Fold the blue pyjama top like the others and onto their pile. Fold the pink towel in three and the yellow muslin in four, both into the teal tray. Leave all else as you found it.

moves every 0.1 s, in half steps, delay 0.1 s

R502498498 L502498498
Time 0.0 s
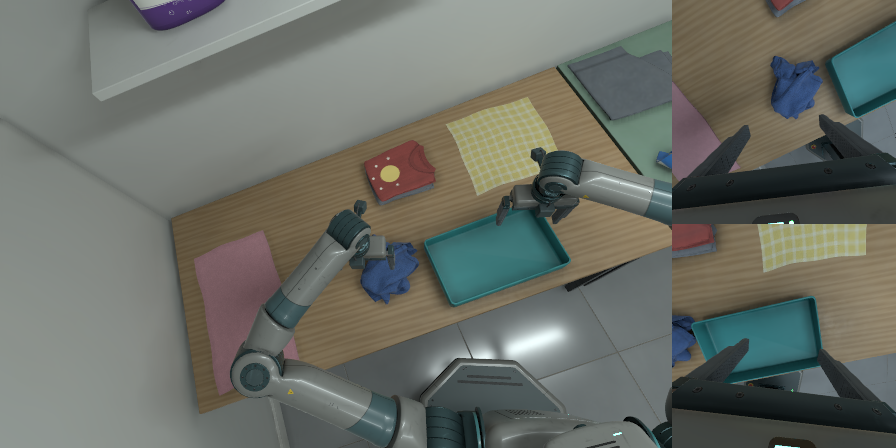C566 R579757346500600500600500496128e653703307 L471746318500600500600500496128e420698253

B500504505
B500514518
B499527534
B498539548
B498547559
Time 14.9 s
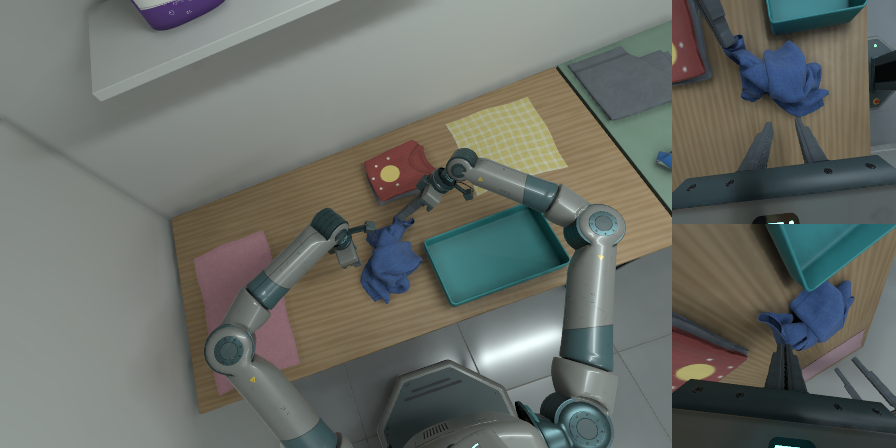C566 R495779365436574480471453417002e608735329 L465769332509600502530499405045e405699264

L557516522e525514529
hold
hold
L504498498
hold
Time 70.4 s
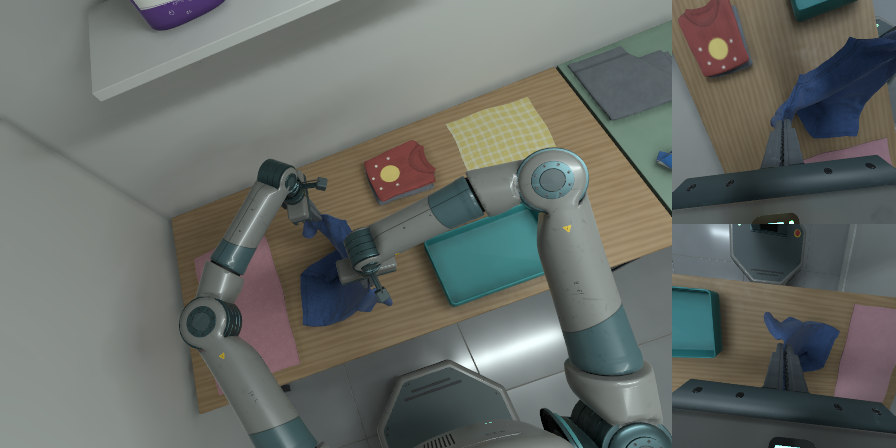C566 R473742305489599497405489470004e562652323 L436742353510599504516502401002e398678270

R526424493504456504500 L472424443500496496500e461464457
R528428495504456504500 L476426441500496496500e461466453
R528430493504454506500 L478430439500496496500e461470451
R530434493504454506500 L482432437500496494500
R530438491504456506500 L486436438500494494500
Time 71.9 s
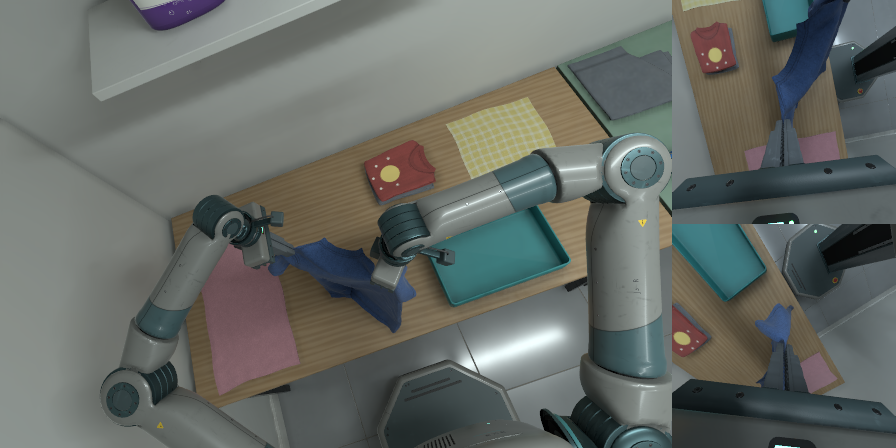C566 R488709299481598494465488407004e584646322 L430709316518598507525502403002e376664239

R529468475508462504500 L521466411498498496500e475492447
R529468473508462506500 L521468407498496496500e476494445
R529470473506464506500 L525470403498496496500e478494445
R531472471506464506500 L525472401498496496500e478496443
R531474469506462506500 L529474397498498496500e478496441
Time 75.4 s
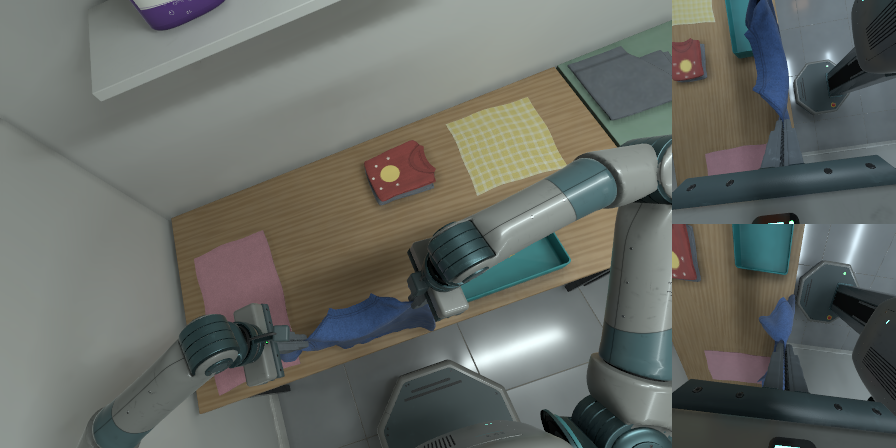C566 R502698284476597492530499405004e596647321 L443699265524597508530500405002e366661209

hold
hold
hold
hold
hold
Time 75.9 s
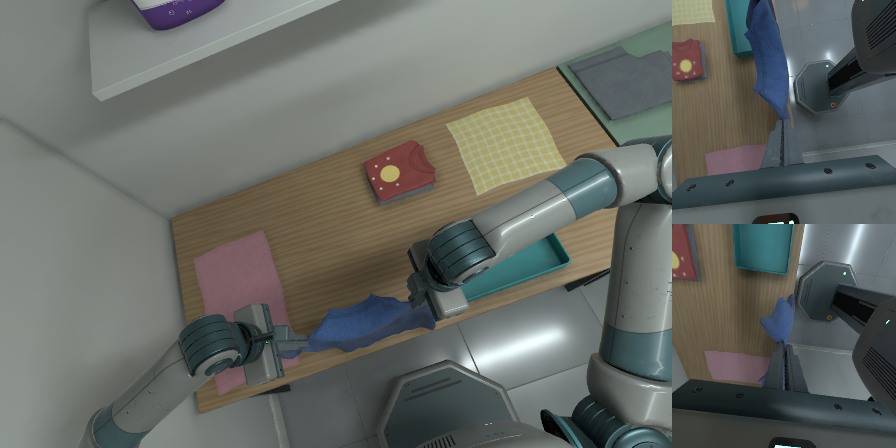C566 R502698284476597492530499405004e596647321 L443699265524597508530500405002e366661209

hold
hold
hold
hold
hold
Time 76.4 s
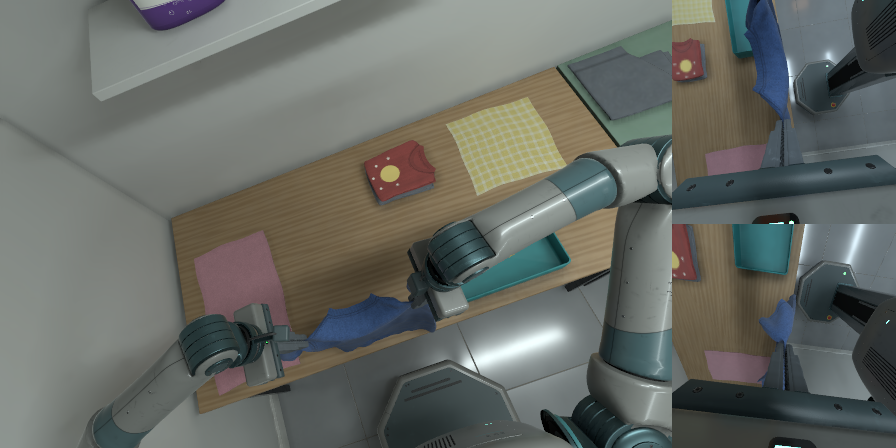C566 R502698284476597492530499405004e596647321 L443699265524597508530500405002e366661209

hold
hold
hold
hold
R504516502498512500500 L500514500500498500500
R504534504494524500500 L498532502500496500500
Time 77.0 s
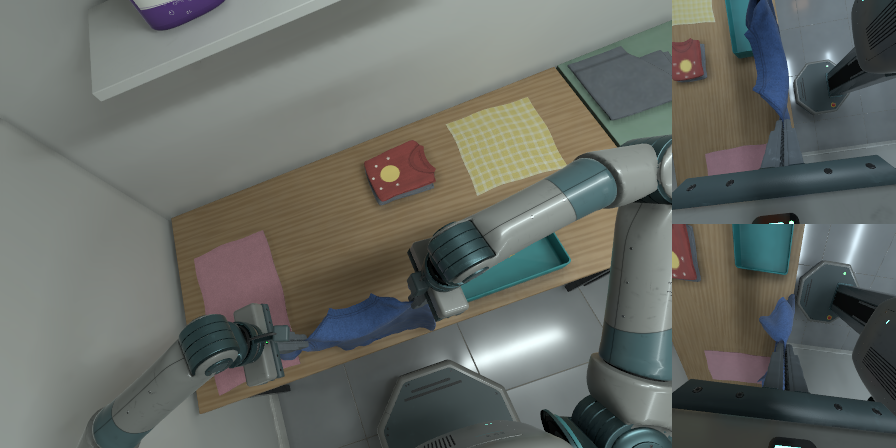C566 R502699285476597492529499404004e596647321 L443699265524597508530500405002e365662209

R502550508492534498500 L496550506498494500500
R500558512492540498500 L494558510498494500500
R500564516490540498500 L492562516498494500500
R497566522490540498500 L491564522500494498500
R493568534492538498500 L489568536500492500500
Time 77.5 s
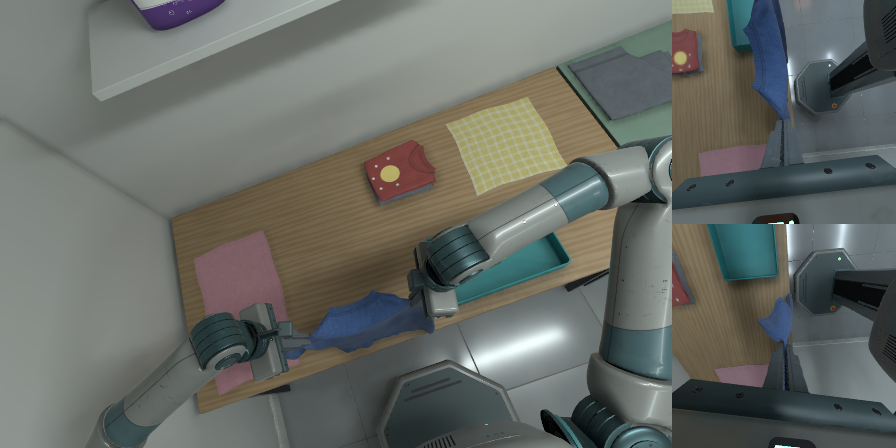C566 R501710287475597492504493400004e597651323 L441710268525597508534499406002e364668209

R487572550492534498500 L485572550498492500500e497530522
R478576571492532498500e497548520 L478576571498490500500e501530534
R473580589492532498500 L471580589498490500500e503532544
R471584601494532498500 L469584601500488500500e507534552
R469584605494530498500 L467586605500490500500e508536556
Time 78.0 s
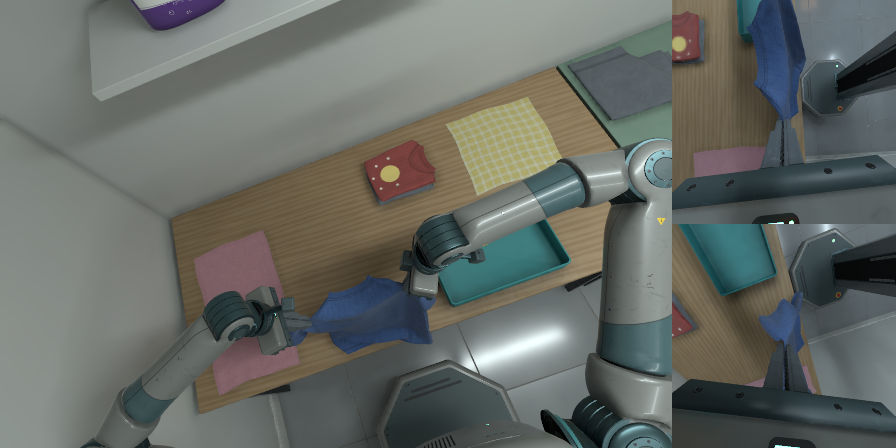C566 R497726302476597492481487403004e596661327 L437726282525597507540496408002e364674215

R471584601496522500500 L469584601500490500500e510538558
R471584597498514500500 L469584597500492500500e512536558
R473586593500508500500 L471584593500492500500
R473586591502506500500 L471584591502492502500
R473586591502506500500 L471586591502492502500
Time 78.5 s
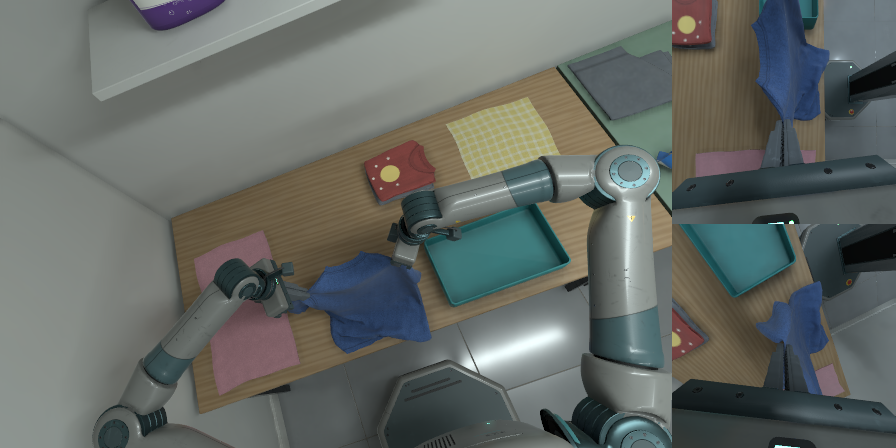C566 R491743321476597492470484406004e592673330 L430743302525597507544495411002e366681227

R473584589 L471584589
R474582587500504502500 L474584587500494500500
R474582585500504502500 L474582585500494500500e528538565
R476582583502500502500 L474582585500492500500e530540565
R476582583504496502500 L476582583e532536563
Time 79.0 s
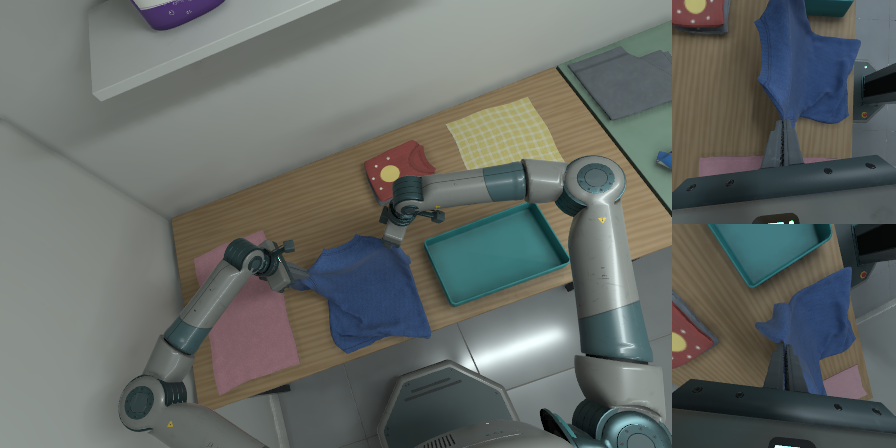C566 R485760339475597491468484407004e586685333 L425760320525597507548494413002e371689238

R476582583506492502500 L476580581502494500500e534540565
R476582579506488502500 L476582581502494502500
R476580577504488502500 L476578579500494502500
R478578573504488502500 L478576575500494502500
R480574569504488502500 L480572571500494500500
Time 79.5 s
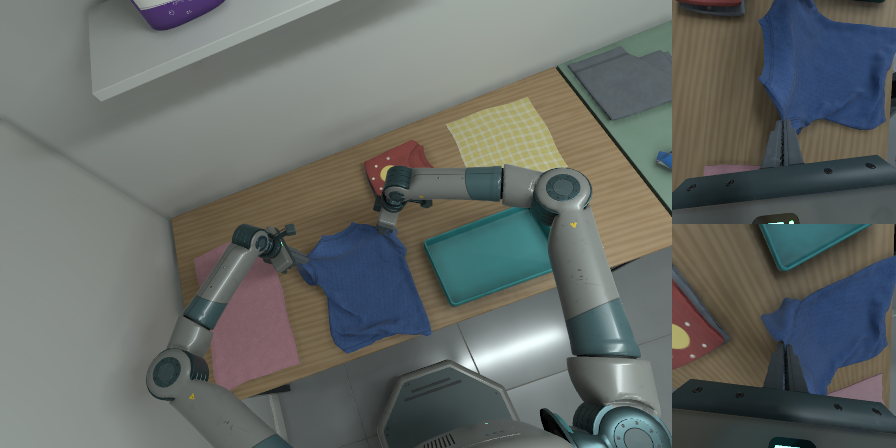C566 R480777355475597492475485404004e576697333 L419777336525597507551493414002e378697250

R480568563506488502500 L482566566
R482560558506488502500 L482560560502496500500
R484554554506486502500 L484556554
R485550548506486502500 L487552548
R487548544506484502500 L487548546
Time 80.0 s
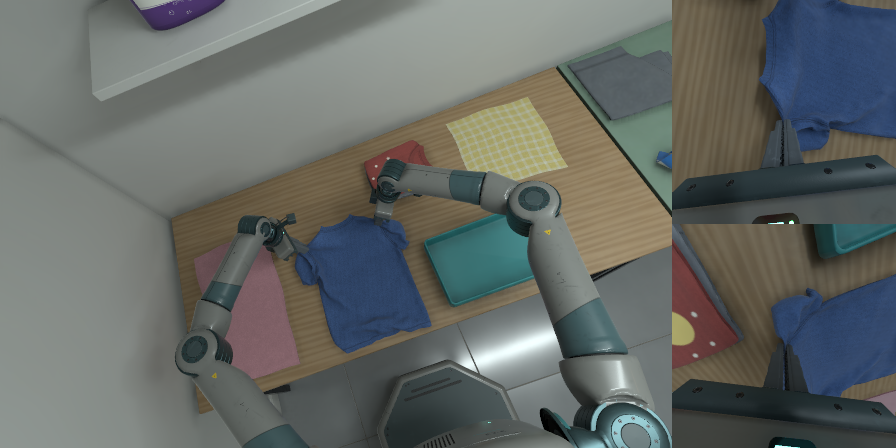C566 R476790367475596491484487402004e566707332 L416790348525597507553493415002e386706260

R487546542506486502500 L489544542
R489542538506486500500 L489540538
R491538534506486500500 L491536534
R493532528506486500500 L493532528
R495522518 L495522518
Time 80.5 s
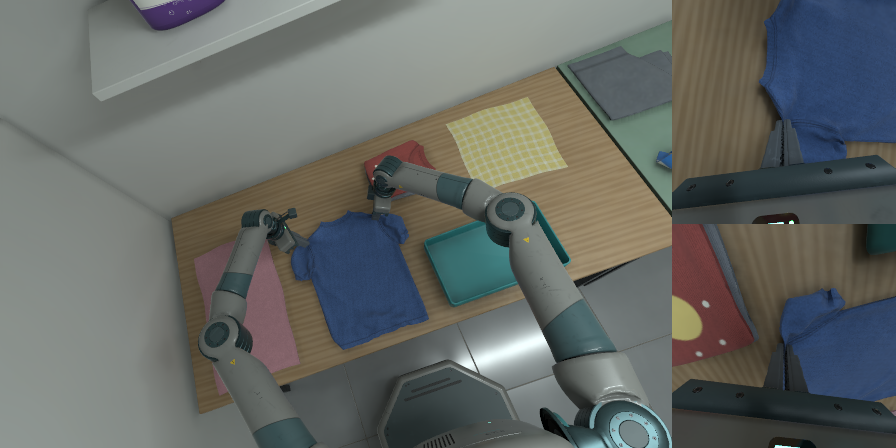C566 R474799375475597492494490401004e556713329 L413798356525596508553493415002e395712267

R500510508504494502500
hold
L502498500
R502498498
hold
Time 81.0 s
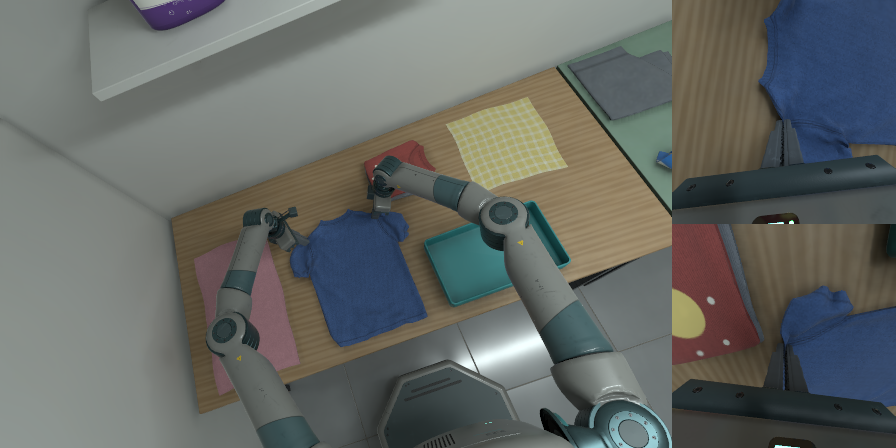C566 R473800376475597493497492400004e555714328 L413800357525597508553493415002e397714268

R502498498500500500522 L502498498500500500523
hold
hold
hold
R502496498500500500503 L502496498500500502504
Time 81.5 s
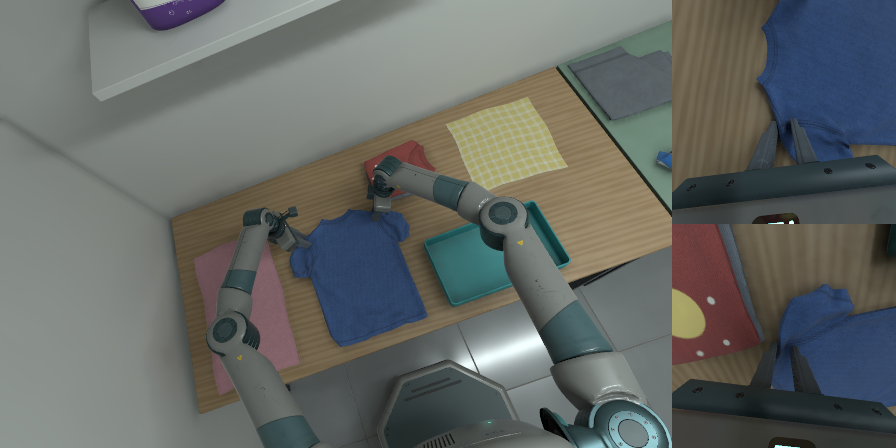C566 R473800377475597493497492400026e555714328 L413800357525597508553493415025e397714268

R502486498 L502484498e508490508
R502470498500500500504 L502468498500500500504e504480508
R502454498 L502452498
R502446496 L502446496
R497448474502490500500 L500448492498492502500
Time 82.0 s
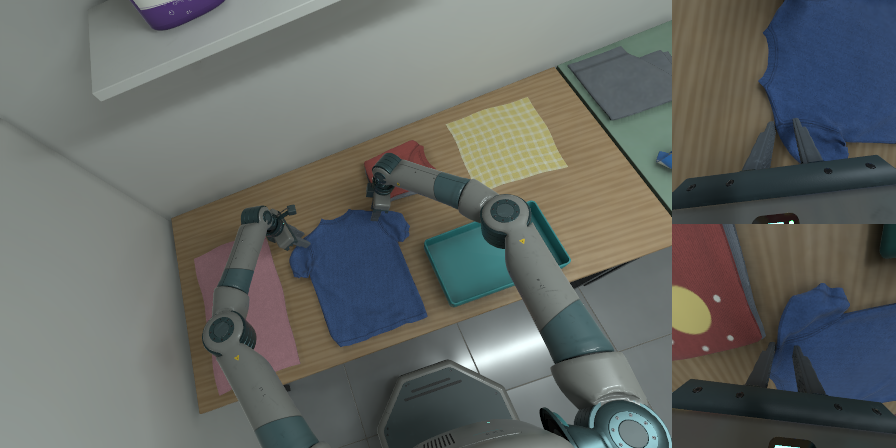C566 R473795377475597493497492400033e556711329 L413795357525597508553493415033e395710268

R490456442506474498500 L494458484496478504503
R482462415508462498500 L489466480494468506500
R479466401510456498503 L487470476492464506500
R477468395510452496500e506468502 L485472474490462506500
R479468393510452496500 L485472474490460506503
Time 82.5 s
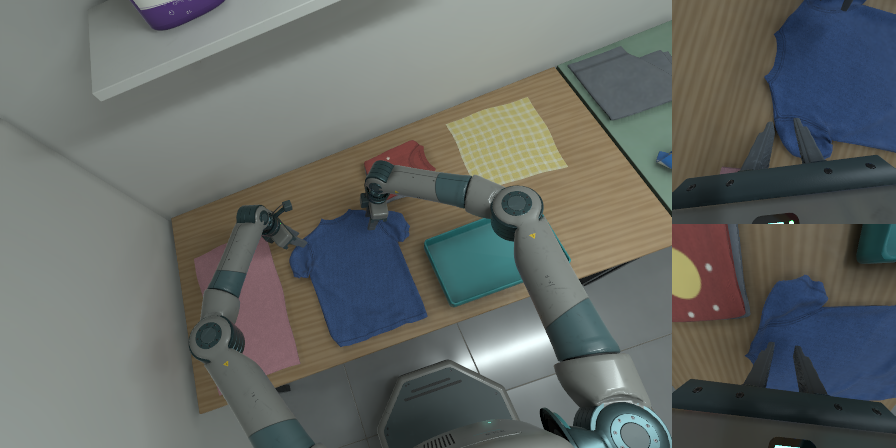C566 R469787362478597493520497402036e560705331 L411788354520598508568492428036e390704264

R477468393510452496500 L487472476490460506500
R477468391510452496500 L487472474492460506500
R477468393510452496500 L487472476492460506500
R479468393508450498500 L487472474492460506504e492472496
R479468393508450498500 L487472474490460506500e496474498
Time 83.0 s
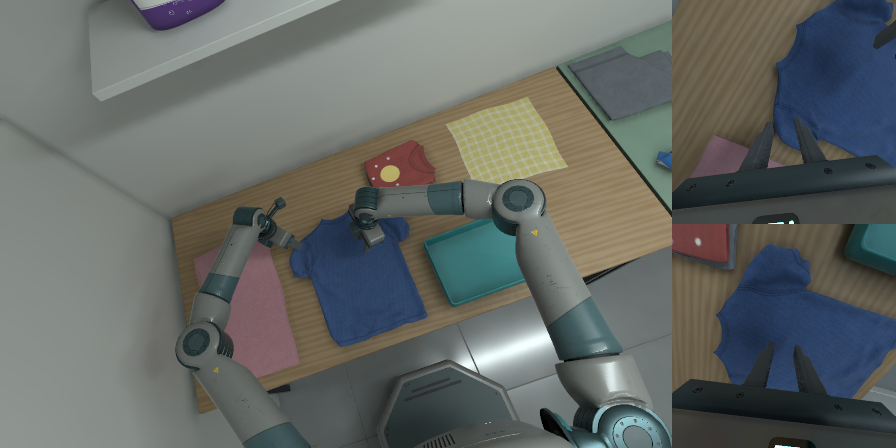C566 R464781341483598494551504414036e559698331 L407783349514599507586491450043e387699261

R479470393508452498503 L485470476490460506500
R477470393510452496500 L487472476490460506500
R477468393510452496500 L487472476490462506500
R473478397510450496500 L489478478492464506500
R469492401508450496500 L493488482494466506500
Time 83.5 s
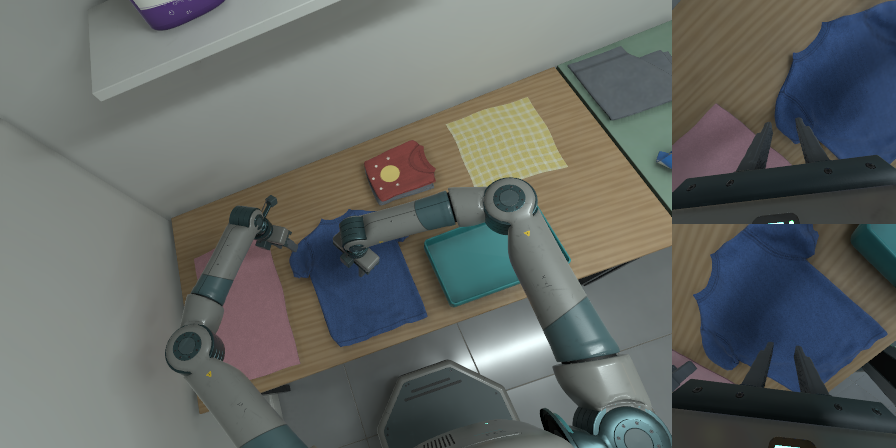C566 R459776320487599496577508436039e552693329 L404778345509600503597492475043e385694259

R465504407506448494500 L494494486496466506500
R463512407504448494500 L496498488496468504500
R461514407504448494500 L496500488498468504500
R461514407504448494500e445510478 L496500488498468504500e502494504
R461512409506448494500e417504464 L498500488498468506500
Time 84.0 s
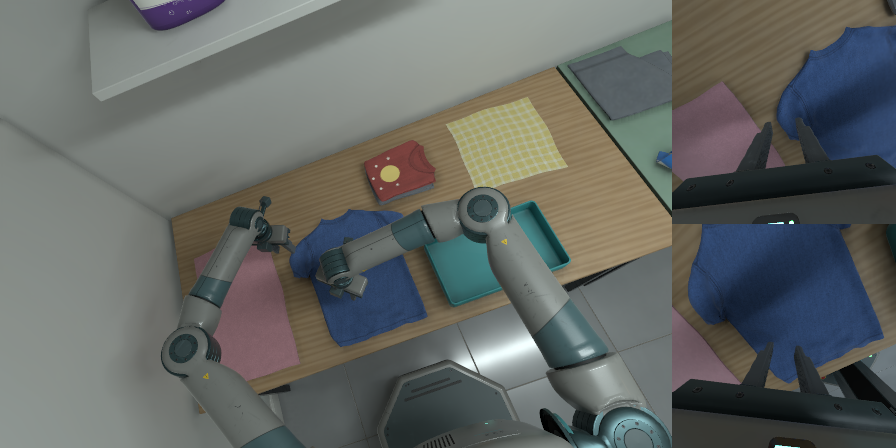C566 R451778302492600496594506468039e538694325 L403778342505600502600495498043e384692258

R461512409506448492500e415504460 L498498488498470506500
R459512409506448492500e413502454 L498498488498470504500
R459514407506448494500 L496500488496470504500
R461514407506448494500 L496500488496468504500
R463514409506448494500 L498500490496468504500
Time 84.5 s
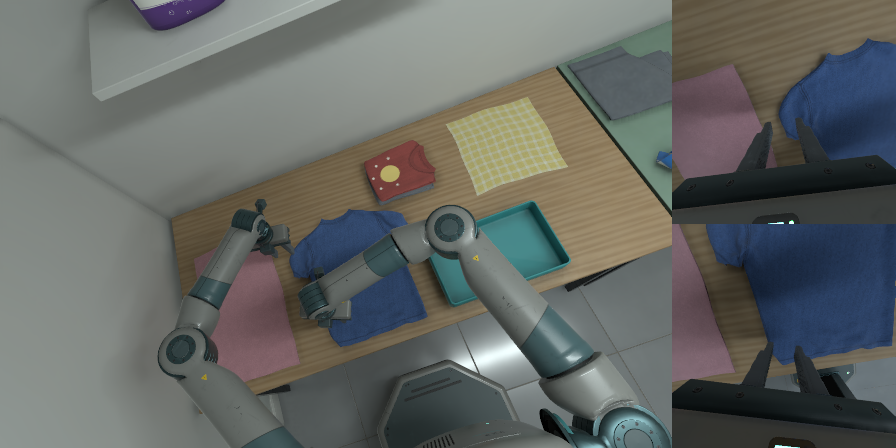C566 R442781284498600498600502503039e521694316 L401778340501600501598498519043e384691258

R472510429504460496500 L500498492498476504500
R483504456502474498500 L502498494
L502498496500494502500
hold
hold
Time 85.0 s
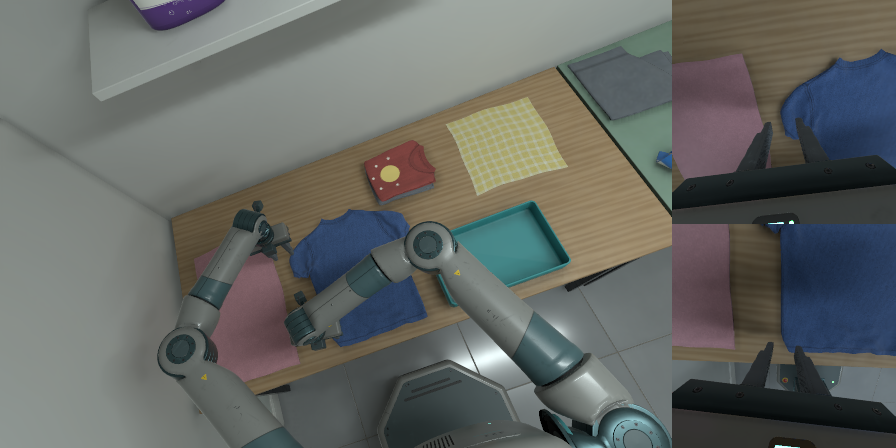C566 R438782275500600500598500522039e513695310 L401779339500600500595500530043e384690258

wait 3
R502498498
hold
L502498498
hold
hold
R502518502500498500497 L502522498
R502538506500496500500 L502546498
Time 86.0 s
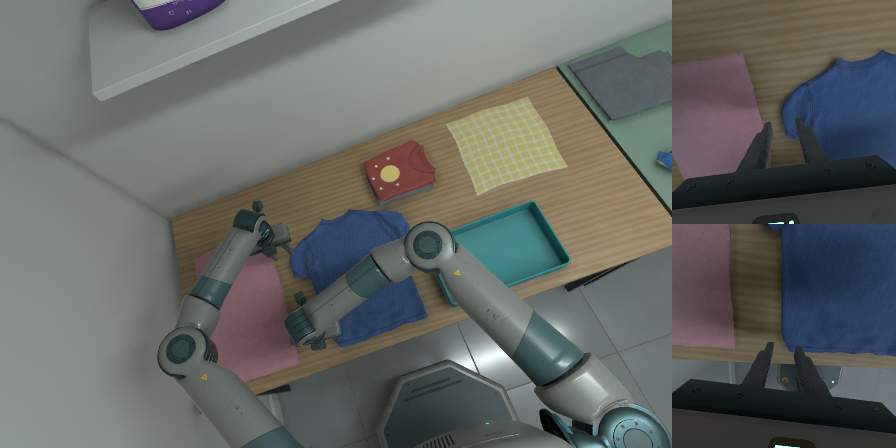C566 R438783275500600500598500522036e513695310 L401779339500600500595500530043e384691258

R502552508500494500500 L502562496
R502554508500492500500 L502566496
R504550508502492500500 L504562496e510538510
R504546506502492502497 L504556496e510532508
R502542504502492502500 L504550496e512530512
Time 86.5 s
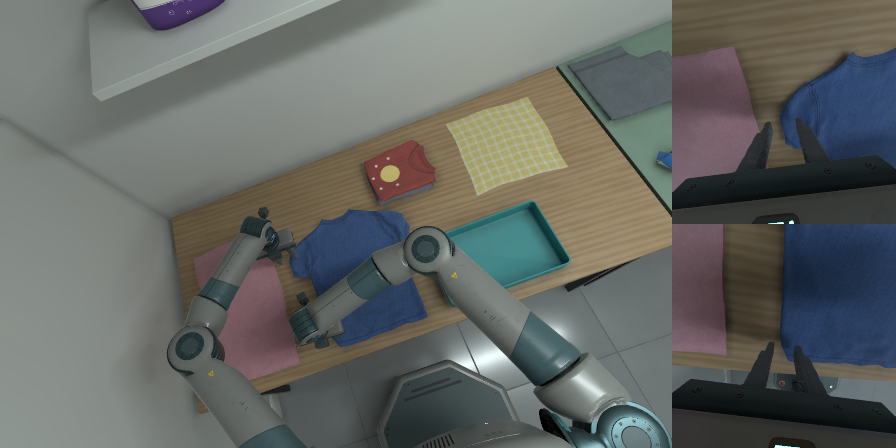C566 R438793277501600500596500527033e513702310 L401792339500600500595500530043e385698259

R504538502500492502500 L502542498e510530508
R502534500 L502538498500498500500e512526510
R502530500 L502532498
R502526500 L502526498
R504522498500500500496 L504520498500500500494
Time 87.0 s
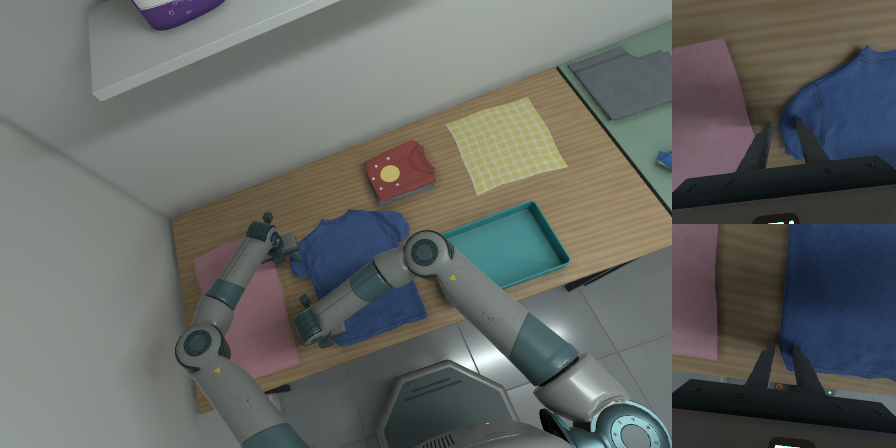C566 R438800278500600500595500530033e513706309 L401800339500600500595500531043e386702260

R504514500 L506512500
R506506500500500500496 L508504500500500500490
R508504500 L510502500
R508504502500500500495 L510502502500500500492
R510504502 L512502502
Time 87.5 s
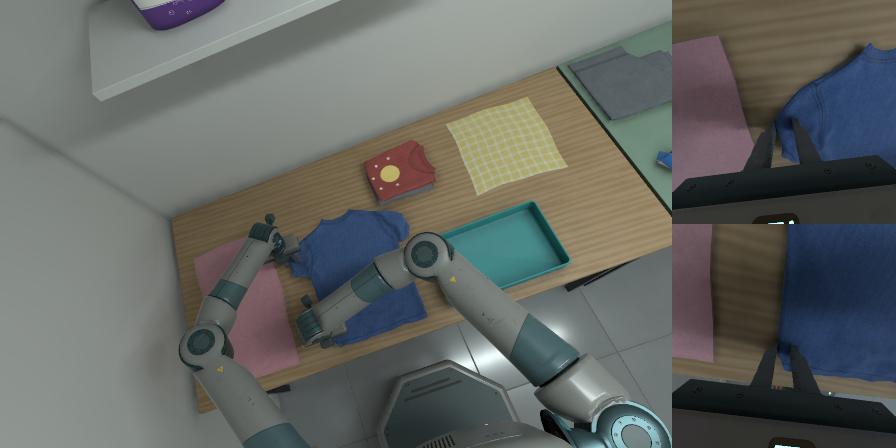C566 R439802278500600500595500530020e513707309 L402801339500600500595500531023e387703261

R510504502502500500496 L512502502500500500495
R510504502 L512502502
R510504502500500500496 L512502502500500500493
R510504502 L514502502
R510504502500500502494 L514502500500500500494
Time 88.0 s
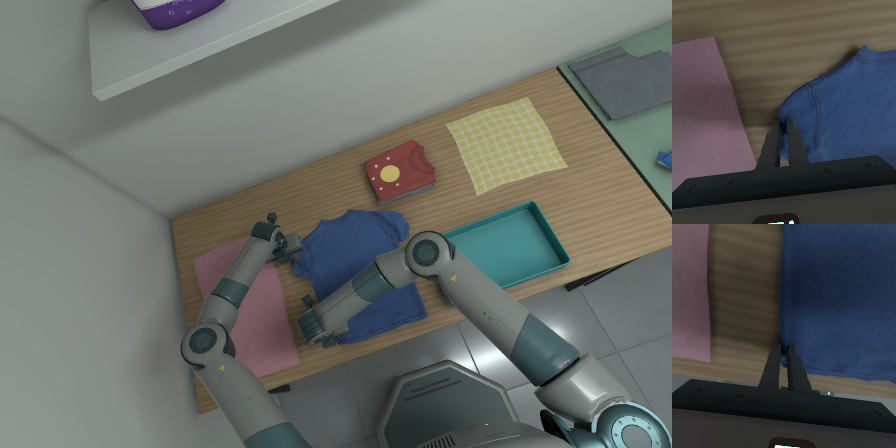C566 R440802278500600500595500530012e514707310 L404802340500600500595500531011e388703262

R512504502500500500494 L516502500500500500494
R514504502 L514502500
R512504502 L512502500
hold
R506504502502500500500 L506502500500500500490
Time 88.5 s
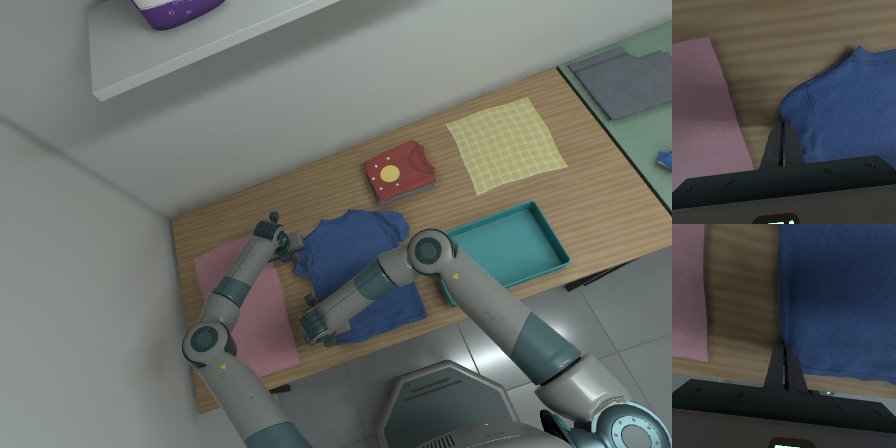C566 R441802278500600500595500530004e515707311 L406801340500600500595500531004e389703263

hold
L504502498
hold
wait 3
R506494502498500506500 L508480498500500506500
R508484502498500512500 L512458500498500512500
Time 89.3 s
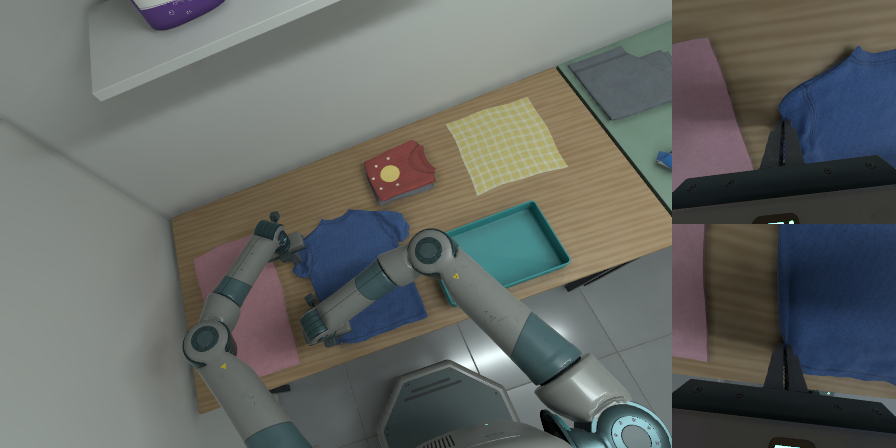C566 R441802278499600500595501530004e515707311 L406801340500600500595500531003e389703263

R512476504496500516500 L520440505498500516500
R516468502495500518500 L528430507495502518500e527450531
R520468503495500518500 L538432509495500520500
R522470503493500518500 L546436511495500520500
R524472505493500518500 L554444514495500520500
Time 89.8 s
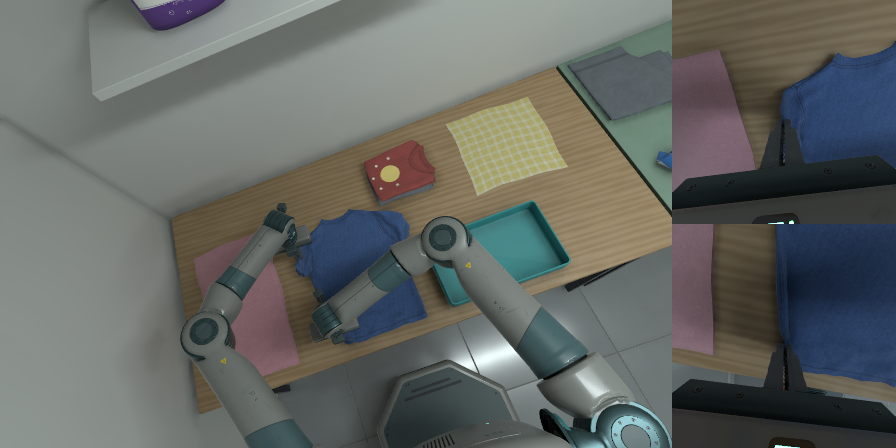C566 R444797279488599497595512530004e525705318 L411789342488599498594512530003e393694268

R526474507493500518500 L562450518495500520500
R530478507493500518500 L567458520495500520500
R532480509493500518500 L571464522495500520500
R534484509493500518500 L575474522495500520500
R536490509493500518500 L577484522495500520500e586496554
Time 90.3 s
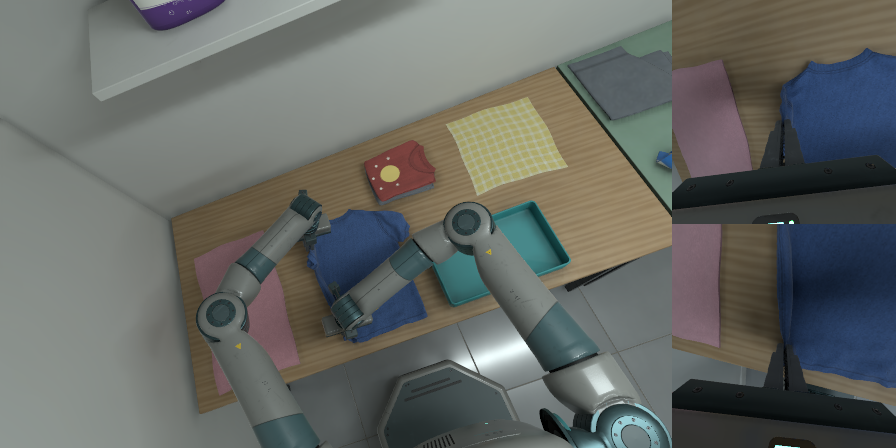C566 R449793281476597493592525529004e538705324 L424782346475597495592525530003e405689277

R536494509493500518500 L579494522495500518500e594500557
R536498509493500518500 L577502522497500520500
R532502507493500518500 L575512522497500520500
R530508507493500518500 L571522520497500520500
R528510507493500518500 L564532518497500518500
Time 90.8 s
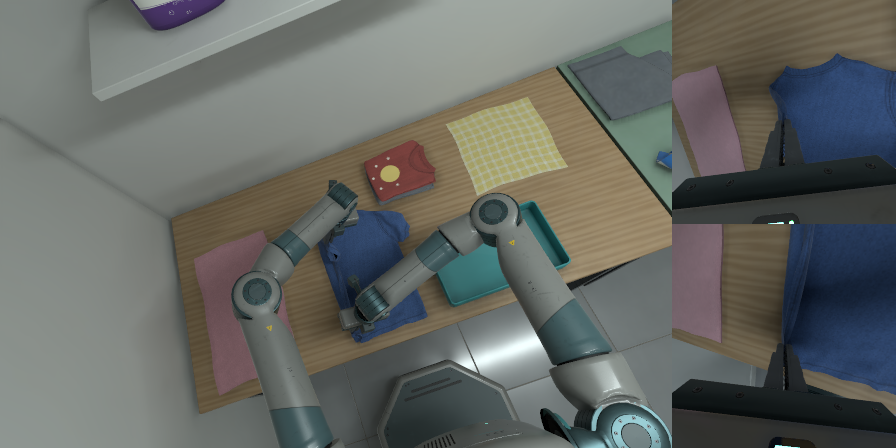C566 R456793283464593489588538528004e552709329 L439783351463592492588538529003e424690287

R526514505493500518500 L558540516495500518500
R522518503495500518500 L550548513497500518500
R518522505495500518500 L542554509497500518500
R514524502e544532501 L530558507498502514500
R510524500498500508500e526524499 L520558503
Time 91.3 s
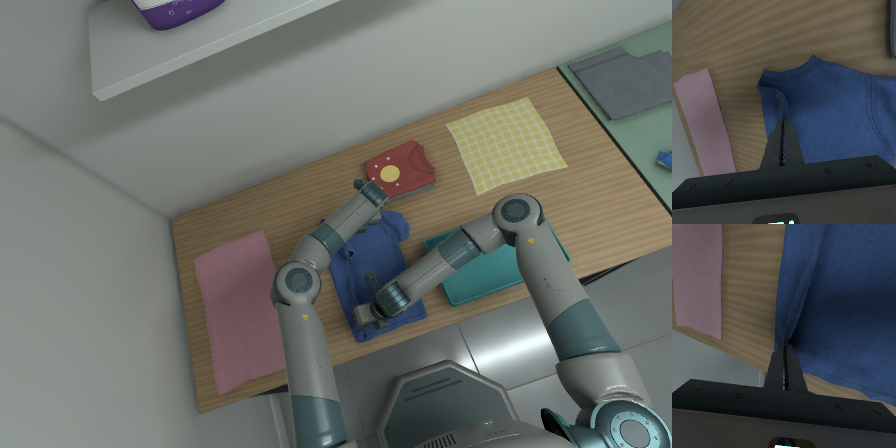C566 R460796285454587485583549526004e565716330 L448793354452587489583549528003e441700293

R506518498 L510542500
L504524498
hold
R500500498 L500502498
hold
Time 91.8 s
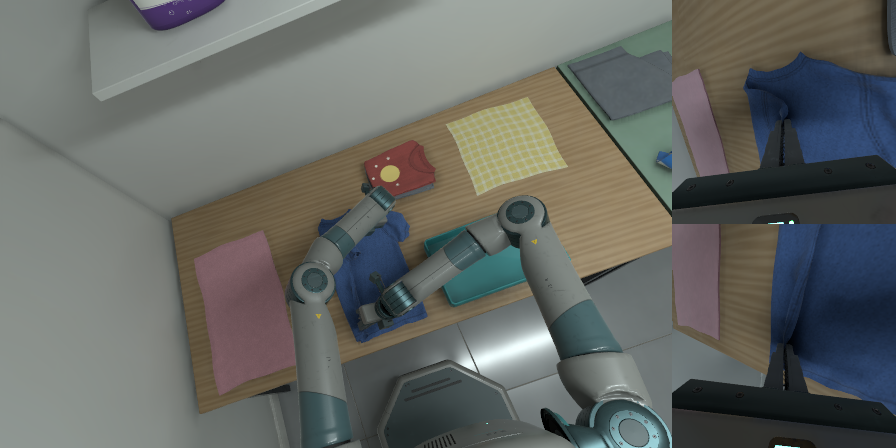C566 R460799285452587485583550526004e566718330 L450798354451587490582550527003e444705293

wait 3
R498500498 L498498496
R496500498
L496498498
L498498498
hold
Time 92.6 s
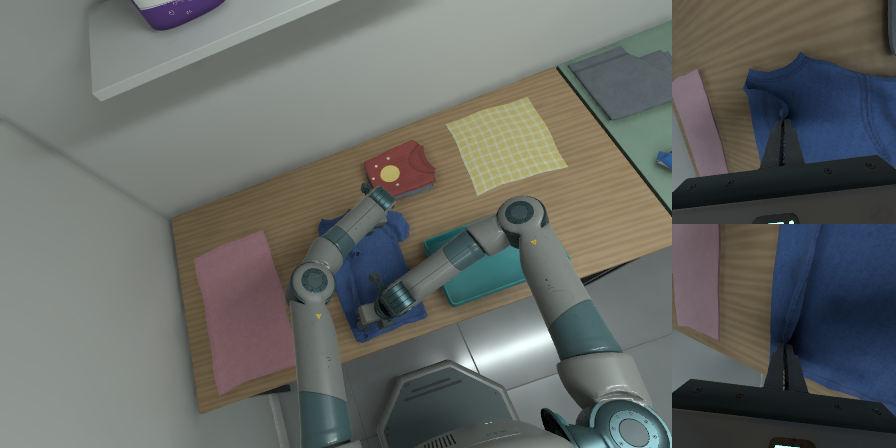C566 R460799285452587485583550526004e566718330 L450798354451587490582550527003e444705293

R500498498
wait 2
R496496496500500500509 L496496496500500500510
R492494496500500500521 L490492494500500500522
R488492494 L486490494
R490490494 L488488494
R506480500 L506478498
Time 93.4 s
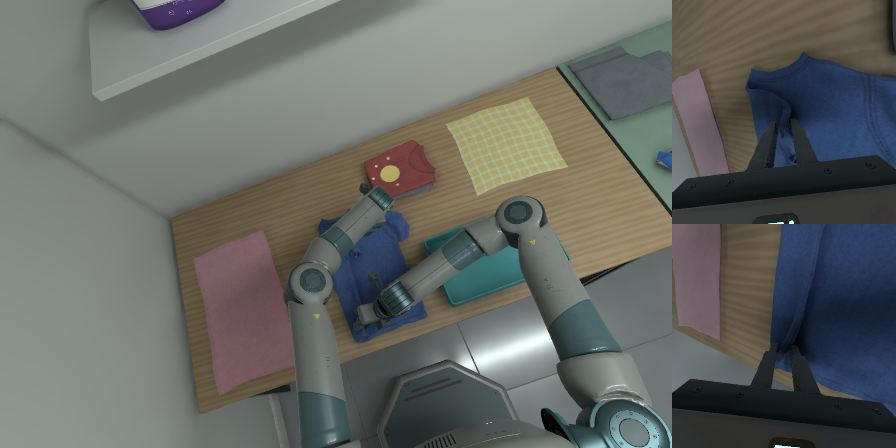C566 R459798284452587485583550526025e564718329 L448797354451587489582550527025e442704293

R526470507 L528466503e526482507
R540464511 L544458507
R548462511 L552456511502500500503
R556468514502500492500 L558462514504500492500
R564474514506500484503 L564470516506500486500
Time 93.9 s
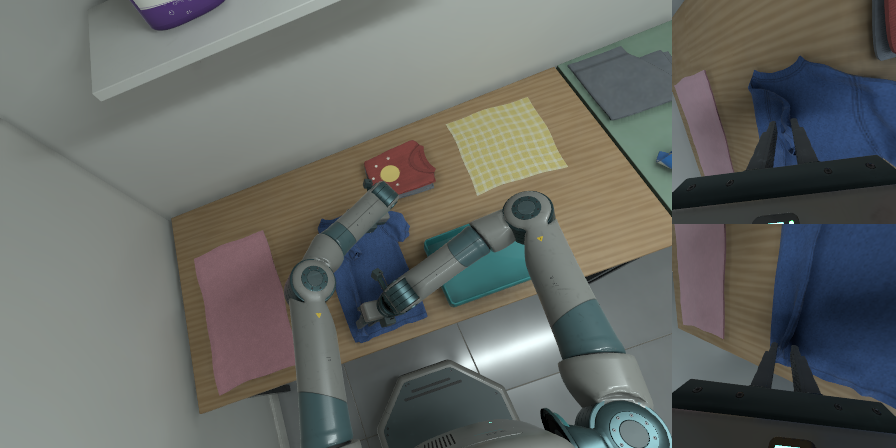C566 R464793286452587485583550526025e571713331 L454791355451587490582549527028e447700294

R570480516509500478500e514440508 L568478518507500478500
R574484514509500474500 L570480518509500476504
R574486516509500474500 L572482518509500474500
R576484516507500472505 L571482520511500474500
R576484516507500472500 L571482520511502474500
